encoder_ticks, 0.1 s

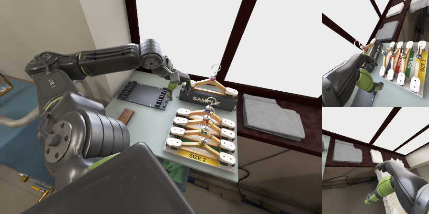R joints 93 27 -65 88 -120 96 -128, 578 -113 401, 0 0 -100, 100 0 0, 96, tips 15 -12 123, 21 106 124, 4 106 125, -13 107 122, -28 104 102. L joints 125 100 -119 132 72 -65 30, 374 368 254, 0 -1 -100, -99 11 0, 54, tips 15 -12 124, 23 -81 125, 6 -81 125, -10 -41 66, -22 -39 59. Torso joints 478. Base. Head 54 48. Camera 69 66 649, 39 54 -74, 81 -59 0
3109,2359,1310,3044,682,3139,591,96,15,-12,123,21,106,124,4,106,125,-13,107,122,-28,104,102,3471,3186,692,3544,2866,1311,2386,54,15,-12,124,23,-81,125,6,-81,125,-10,-41,66,-22,-39,59,478,0,0,2048,2663,2591

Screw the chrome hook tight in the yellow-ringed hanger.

3110,2359,1311,3044,682,3139,591,96,15,-12,123,21,106,124,4,106,125,-13,107,122,-28,104,102,3451,3183,680,3563,2784,1300,2502,54,16,-11,124,23,-82,125,6,-81,125,-10,-41,66,-21,-39,60,477,0,0,2048,2663,2591
